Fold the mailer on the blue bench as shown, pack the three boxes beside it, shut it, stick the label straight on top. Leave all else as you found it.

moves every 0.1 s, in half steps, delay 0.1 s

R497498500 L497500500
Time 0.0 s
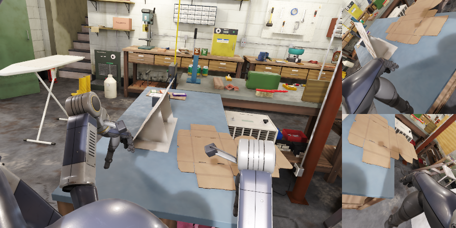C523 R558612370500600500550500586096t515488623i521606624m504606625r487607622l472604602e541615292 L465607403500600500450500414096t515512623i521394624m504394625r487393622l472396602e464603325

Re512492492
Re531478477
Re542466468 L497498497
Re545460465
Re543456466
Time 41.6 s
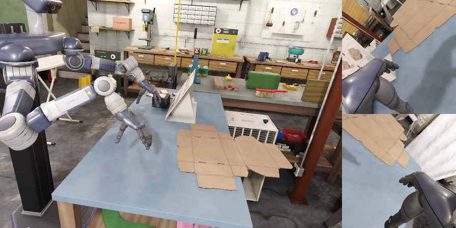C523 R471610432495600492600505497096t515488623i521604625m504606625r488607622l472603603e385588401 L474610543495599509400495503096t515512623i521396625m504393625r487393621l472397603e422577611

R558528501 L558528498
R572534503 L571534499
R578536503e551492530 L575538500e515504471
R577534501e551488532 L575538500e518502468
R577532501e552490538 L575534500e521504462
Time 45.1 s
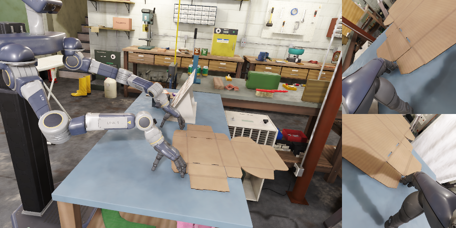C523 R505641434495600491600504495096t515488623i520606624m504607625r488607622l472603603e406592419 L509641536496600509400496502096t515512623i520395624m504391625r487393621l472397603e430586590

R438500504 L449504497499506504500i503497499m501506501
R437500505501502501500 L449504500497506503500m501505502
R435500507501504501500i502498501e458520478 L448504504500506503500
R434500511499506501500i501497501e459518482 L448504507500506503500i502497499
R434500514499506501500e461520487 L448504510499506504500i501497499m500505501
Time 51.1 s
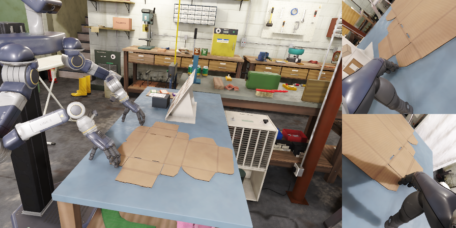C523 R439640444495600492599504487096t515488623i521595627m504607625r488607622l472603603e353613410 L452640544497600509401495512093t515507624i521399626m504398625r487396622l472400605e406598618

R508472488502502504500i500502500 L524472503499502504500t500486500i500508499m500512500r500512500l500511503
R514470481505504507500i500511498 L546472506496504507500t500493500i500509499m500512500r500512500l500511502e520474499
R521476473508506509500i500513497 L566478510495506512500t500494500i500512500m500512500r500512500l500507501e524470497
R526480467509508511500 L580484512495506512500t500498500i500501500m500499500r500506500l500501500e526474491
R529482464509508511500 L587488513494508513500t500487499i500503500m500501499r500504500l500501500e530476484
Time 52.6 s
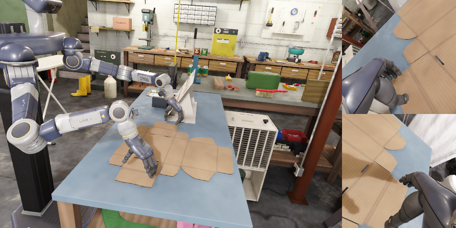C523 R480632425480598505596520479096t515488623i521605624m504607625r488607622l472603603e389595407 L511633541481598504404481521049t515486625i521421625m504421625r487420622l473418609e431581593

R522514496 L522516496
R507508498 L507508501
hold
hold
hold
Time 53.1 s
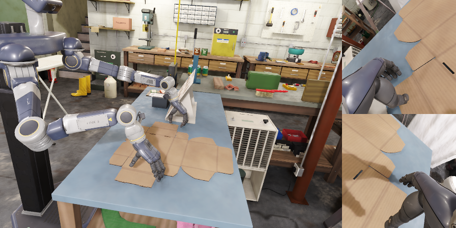C523 R485635424481598504596519479096t515488623i521605624m504607625r488607622l472603603e394594409 L516636540482598504404481521049t515486625i521421625m504421625r487420622l473418609e433580585

hold
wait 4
R497506500e500496497 L494506500
R497512500 L492514500
R497516500 L493518502
R494518500500498500500 L493518502500498500500
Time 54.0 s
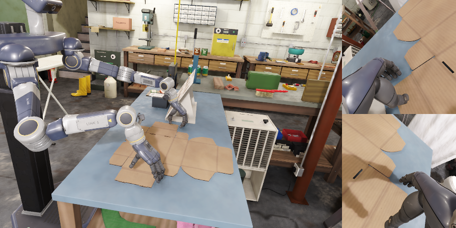C523 R485636424481598504596519479096t515488623i521605624m504607625r488607622l472603603e393594409 L516638540482598504404481521049t515486625i521421625m504421625r487420622l473418609e433581586

R490514502 L489512503
R488506505 L483510504
R483506507500498500500m500499501 L474510509
R481504510500496500500m500497501 L463510515502498504500e488506532
R478504513500496503500m500495501 L454510518502494504500i501502501
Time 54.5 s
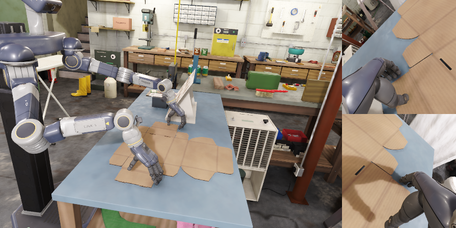C523 R483639425482598504596518480096t515488623i521605624m504610624r488607622l472603603e391597409 L513639540483599503404483520050t515486625i521419625m504421625r487420622l473418609e431584589

R478504515500494503500 L450510520502492504500
R478504515500492503500m501494501 L449510521502494504500i500503501
R480504514500494503500 L450512523502494504500i500505500
R484504512502494504500m501496502 L459512519500494506500
R488504511m501496502 L468512515i499506500
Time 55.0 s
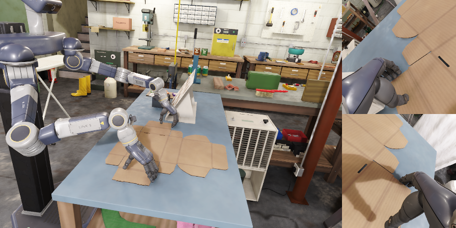C523 R478639427483598502597517485096t515488623i521606624m504607625r488607622l472603603e387599408 L502639545484599502402484514052t515486625i522418626m504420625r487420622l473418609e426587601

R491504508 L479510508503498505500i499505500
L488510505
Li499505500
Rm501495501
hold
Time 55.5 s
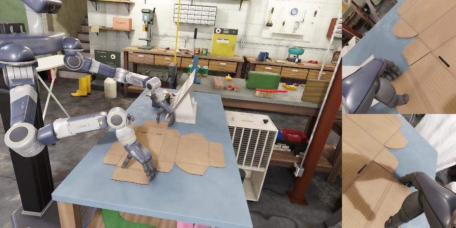C523 R476639428483598502598518487096t515488623i521606624m504607625r488607622l472603603e386600408 L498639546483599502402483513050t515486625i521420626m504421625r487420622l473418609e424588603

hold
hold
Li499504499 B497501500
B486504500
B471507500
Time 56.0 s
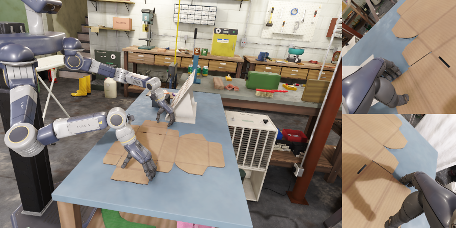C523 R476639429483598502598517487096t515488623i521606624m504607625r488607622l472603603e386600408 L498640546483599502402483513049t515486625i521422625m504421625r487420622l473418609e423588603

Li500502500 B458510500
Rm501492502 B451512500
B450513500
Rm500495501 Li501499501 B456511500
Li501497501 B467508500
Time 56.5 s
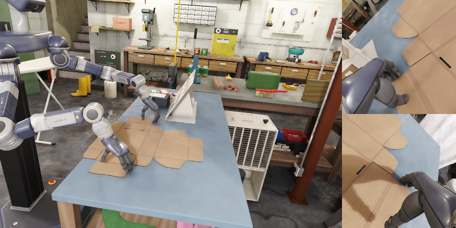C523 R451639437482598502598518487096t515488623i521606624m505604626r488607622l472603603e364600415 L472640555483598502402482513048t515486625i520424625m504421625r487420622l473418609e401588611

B482504500
Rm500499500 Li500499500
hold
Rm500502500
Rm499506500 Li500496500
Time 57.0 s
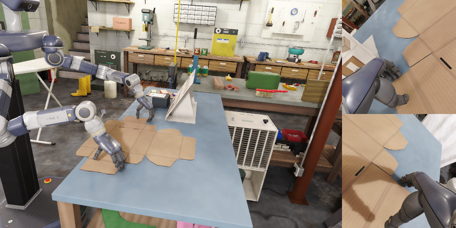C523 R445639439482598502597518487096t515488623i521606624m505597626r488607622l472603603e355600419 L467640557482598502402482512047t515486625i521425625m504423625r487420622l473418609e392588613

Rm499510500 Li500493501m500497501
Rm499511500 Li500493501m500497501
Rm499511499 Li501493501
Rm499511499 Li501493501
Rm499511498 Li501492501
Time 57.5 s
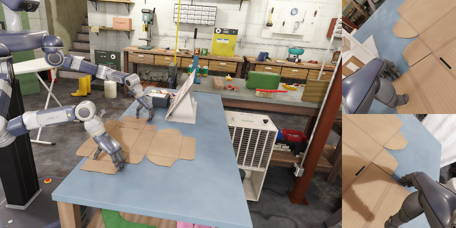C523 R445639440482598502597518487096t515488623i521606624m504603626r488607622l472603603e355600418 L466640557482598502402482512048t515486625i521424625m504421625r487420622l473418609e392588614

Rm499510499
R500500500500500500500 L500500500500500500500i501491500
hold
hold
Rm500501499 Li500495500
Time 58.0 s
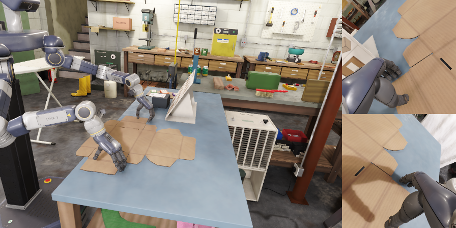C523 R445639439482598502598518487096t515488623i521606624m503611625r488607622l472603603e355600418 L467639557483598502402483513051t515486625i522419625m504420626r487420622l473418609e392588614

Rm500500499 Li500496500m500501500
Rm500499500e506502500 Li500497500e503502497
Rm500497500e507506498 Li500498500e504506498
R499498501m500496501e508508497 L499500501i500499501e504510498
Rm501496501e508512497 Le504514498
Rm501496501e508514497 Li499500501e507514498
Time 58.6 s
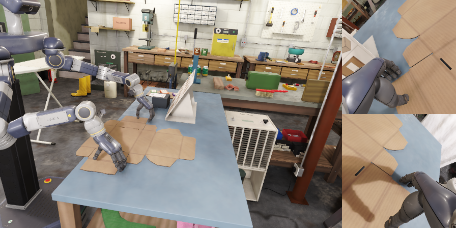C523 R445639439482598502598518487096t515488623i521606624m504609624r488607622l472603603e356601418 L467639557483598502402483513051t515486625i521418626m504421626r487420622l473418609e393589614

Re510516495 Li499500500e507516498
Rm500497501e511518497 Le507518498
Rm500497501e511518497 Le507520498
Re512518495 Li500500499e507518498
Re512520495 Li500501500e507520498
